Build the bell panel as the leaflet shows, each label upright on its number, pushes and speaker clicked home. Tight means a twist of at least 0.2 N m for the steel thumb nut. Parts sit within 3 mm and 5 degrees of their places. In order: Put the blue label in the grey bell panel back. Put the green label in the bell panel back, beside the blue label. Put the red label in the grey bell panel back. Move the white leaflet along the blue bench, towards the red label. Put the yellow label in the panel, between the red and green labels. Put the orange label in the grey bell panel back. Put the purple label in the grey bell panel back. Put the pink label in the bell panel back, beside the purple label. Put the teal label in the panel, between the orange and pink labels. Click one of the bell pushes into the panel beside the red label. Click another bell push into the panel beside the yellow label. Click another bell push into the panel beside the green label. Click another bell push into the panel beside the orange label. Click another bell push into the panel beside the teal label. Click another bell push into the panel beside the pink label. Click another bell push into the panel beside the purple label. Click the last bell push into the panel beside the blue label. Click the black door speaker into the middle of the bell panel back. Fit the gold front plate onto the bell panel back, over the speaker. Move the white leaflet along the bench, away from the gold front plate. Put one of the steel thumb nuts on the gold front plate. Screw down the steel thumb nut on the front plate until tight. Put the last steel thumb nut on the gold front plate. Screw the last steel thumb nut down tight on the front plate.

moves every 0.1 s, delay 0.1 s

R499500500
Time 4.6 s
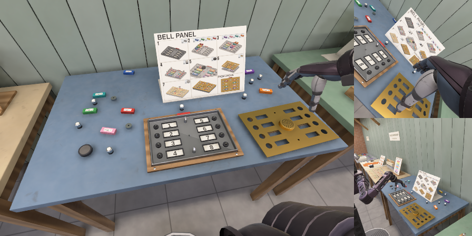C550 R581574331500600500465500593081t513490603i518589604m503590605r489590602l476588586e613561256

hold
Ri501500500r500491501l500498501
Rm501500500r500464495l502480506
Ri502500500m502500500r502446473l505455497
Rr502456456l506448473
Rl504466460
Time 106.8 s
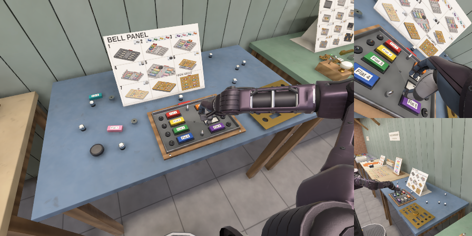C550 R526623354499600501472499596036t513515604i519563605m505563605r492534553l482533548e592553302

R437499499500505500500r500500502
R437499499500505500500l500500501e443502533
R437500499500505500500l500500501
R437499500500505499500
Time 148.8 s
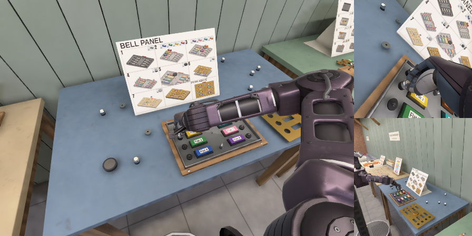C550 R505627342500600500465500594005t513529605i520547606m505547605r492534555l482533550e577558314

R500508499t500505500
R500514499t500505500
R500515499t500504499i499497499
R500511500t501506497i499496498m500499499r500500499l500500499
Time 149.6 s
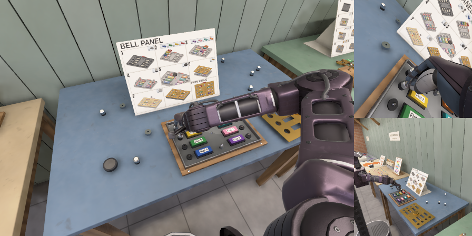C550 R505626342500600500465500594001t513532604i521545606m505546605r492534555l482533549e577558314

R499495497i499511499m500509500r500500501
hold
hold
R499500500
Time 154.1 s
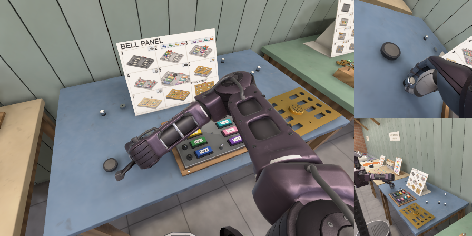C550 R466635318500600500442500582015t513526604i520554605m506553605r492534552l483533547e538566324

R505470501i499495498r500500498l500500498e508478503
R515471504500499500500t501512496m499493497r500500498e520476502
R530478508500498500500r500500498l500500498e538480499
R544486513500497500500r500500498e554485494
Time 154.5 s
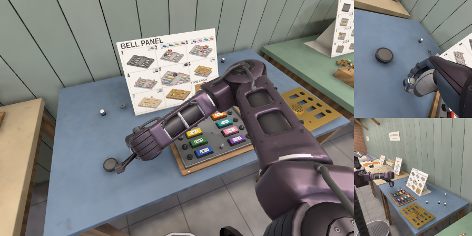C550 R470625319500600500442500581014t513526604i520554605m505552605r492534550l482534545e541559325

R554493516500497500500t500512496i499494498l500501499e565487488
R558498518500497500500t500513496r499501499l500501499e568490481
R558499518500496500500e567492474
R558501517500496500500t500514496m500493497l500501499e565493469
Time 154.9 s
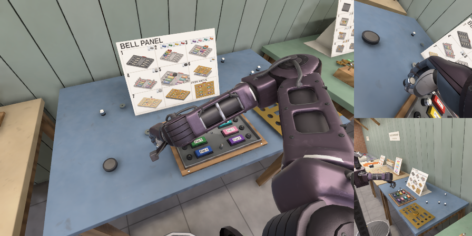C550 R490622325500600500438500579014t513526604i520553605m505552605r492534548l482534543e563554321

R552504515r500501499
R539511511500498499500
R523512507
R510508503
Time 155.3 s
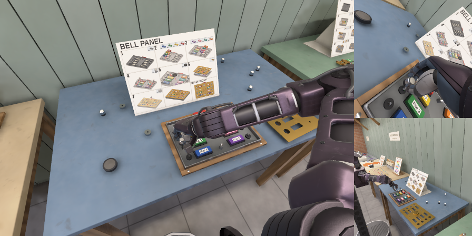C550 R508625330500600500435500576014t513526604i520554605m505552605r492535547l482535543e583553310

R502502501
hold
hold
R499505499502500499500
R499510499504500499500
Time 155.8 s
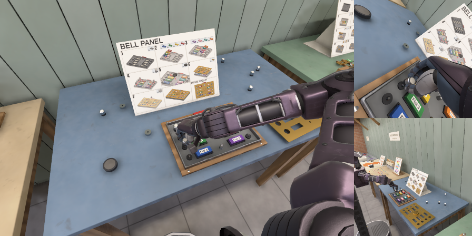C550 R509627331500600500435500576014t513526604i520554605m505552605r492535547l482535543e586554308

R499514498
R499513499t499511497i500495499m500495498r500501500
R499509499t500504499i500498499m500498499r500501500
Rt500499500i500501500m500501500r500499500
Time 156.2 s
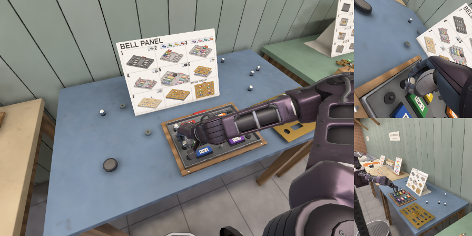C550 R509631331501600503435498576014t513526604i520554605m505552605r492536547l482535543e584557309

Rt500497500i500503500m500503500r500499500
R500497499m500502500
R499490500498500501500
R499483501497500501500t500506500i500497501m501495500r500499508l500498507
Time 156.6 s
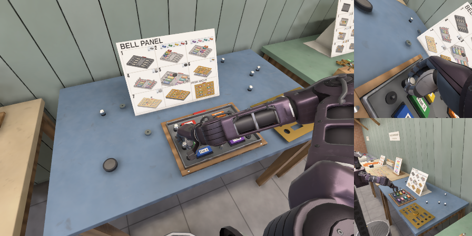C550 R509632331501600503435498576019t513523605i520556605m505555605r492535547l482535543e584557309

R498486501t500506500
R499494500499500500500i500496500m500495500
Rt500505500i500493500m500494500
R499501500t500504500m500495500
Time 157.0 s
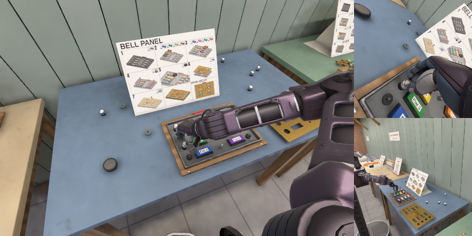C550 R509628331500600500435500576011t513528605i520553606m506550605r492534555l482533549e585555309

Rt500505500i500494500m500494500
R499503499t500505500i500493500m500495500
R499509499t500505500i500494500
R500514499t500505498i499496498m500497498
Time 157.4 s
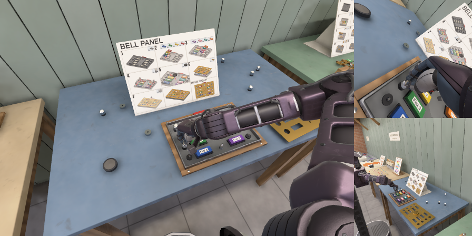C550 R509628331500600500435500576000t513533605i521545606m505543606r492534555l482533550e585555309

R500515499t501512496i498494498m499495498r500500498l501500499
R500512500l501500498e498502502
R500496501t502504499i500500499m500501500
R501481502t502491500i501511500m501512500r500500501l500500501
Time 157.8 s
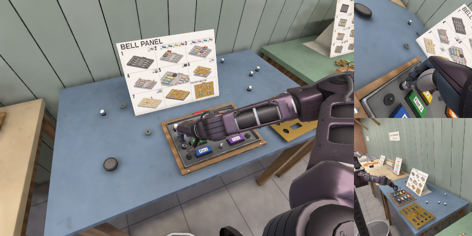C550 R509629332499600501435499576000t511535604i520543606m505542605r492534554l482533549e585556310

R500478501t501482500i501517500m500516500
Rt500481500i500517500m500517500r500500502
hold
hold
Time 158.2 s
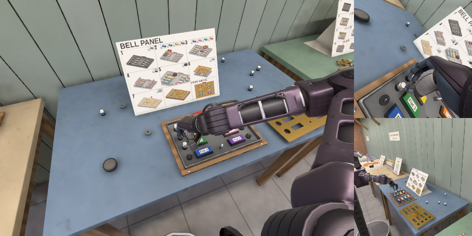C550 R509623331500600500435500576023t513522604i521558606m505557605r492534555l482533549e586552308

hold
Ri500501500
hold
B500496500
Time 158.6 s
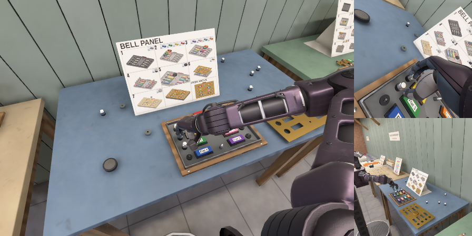C550 R509623331500600500435500576033t512516604i520562605m505562605r492534555l482533550e586552308

B501490500
B502483500
B503476500
B504468500
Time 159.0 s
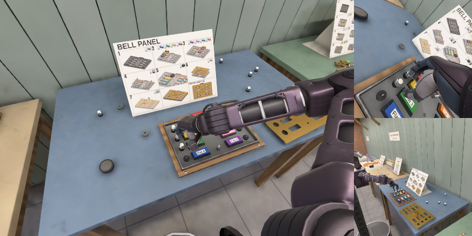C550 R510623331500600500435500576033t512516604i520562605m505562605r492534555l482533550e586552307

B505462500
B505456500
B505450500
B506446500
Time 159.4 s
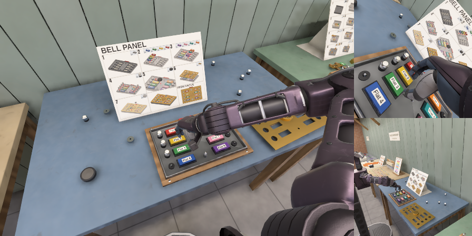C550 R510623331500600500435500576033t512516604i520562605m505562605r492534555l482533550e585552307

B507442500
B507439499
B507436499
B508434500
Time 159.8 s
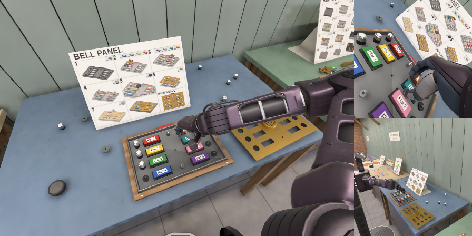C550 R509623331500600500435500576033t512516604i520562605m505562605r492534555l482533550e584552306

B508433500
B508433500
B508434500
B508436500
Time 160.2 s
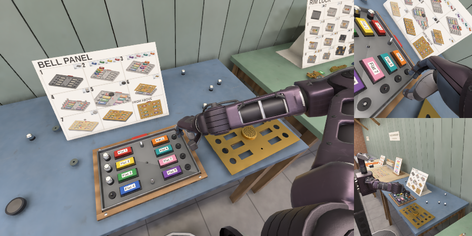C550 R509623331500600500435500576033t512516604i520562605m505562605r492534555l482533550e583552306

B507438500
B506442500
B506446500
B506451500
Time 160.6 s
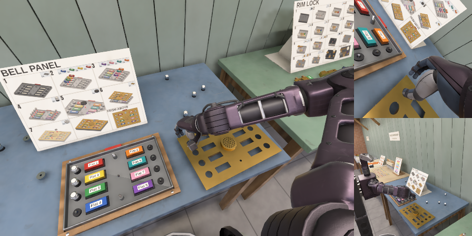C550 R509623331500600500435500576033t512516604i520562605m505562605r492534555l482533550e583552306

B505457500
B504462500
B504468500
B503476500
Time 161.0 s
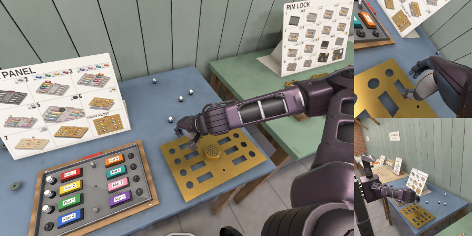C550 R509623331500600500435500576033t512516604i520562605m505562605r492534555l482533550e584552307

B502483500
B501490500
hold
hold
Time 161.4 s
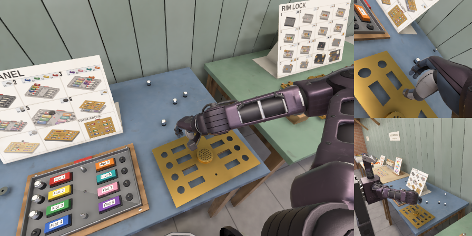C550 R509623331500600500435500576033t512516604i520562605m505562605r492534555l482533550e585552308

hold
hold
hold
R497500515500503500500
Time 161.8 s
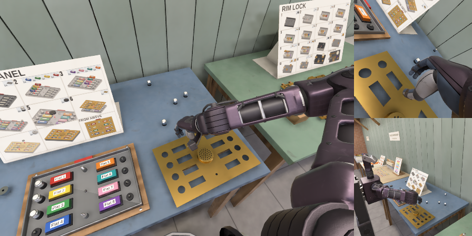C550 R509623331500600500435500576033t512516604i520562605m505562605r492534555l482533550e586552308

R494499532500505500500
R491499550500508500500
R490499558500509500500e474494517
R490499562500510500500e469493519
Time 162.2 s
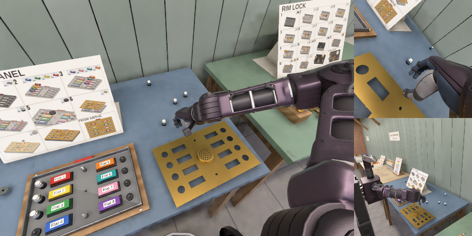C550 R507623347500600500442500582033t512516604i520562605m505562605r492534555l482533550e580550313

R489499563501510500500e466494519
R489498563501510500500
R489499562501510500500
R490499563501511500500
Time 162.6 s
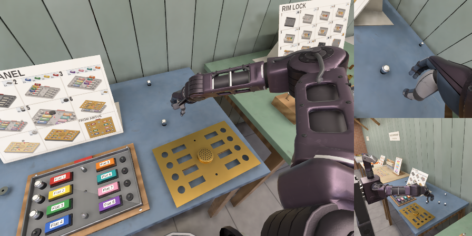C550 R504623368500600499452501588033t512516604i520562605m505562605r492534555l482533550e570548318

R490502560501510500500
R492509551501509500500
R493514538501506500500e463518507
R497512520
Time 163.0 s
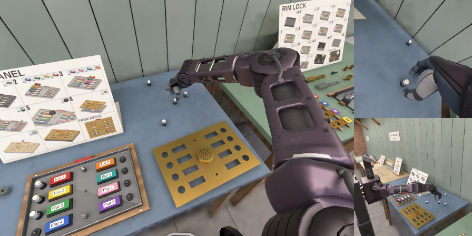C550 R500625390500600499463501593033t512516604i520562605m505562605r492534555l482533550e554552323

R499505508
R500501500501501500500
hold
hold
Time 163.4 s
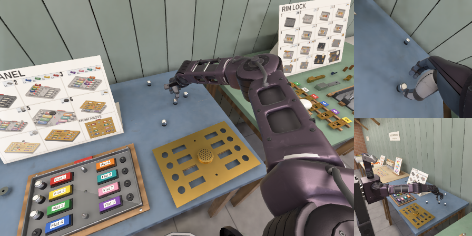C550 R500627394499600500465500594033t512516604i520562605m505562605r492534555l482533550e548556325

hold
R501506498
R503513497501500499500t500504500i500495500m500495500
R503520497
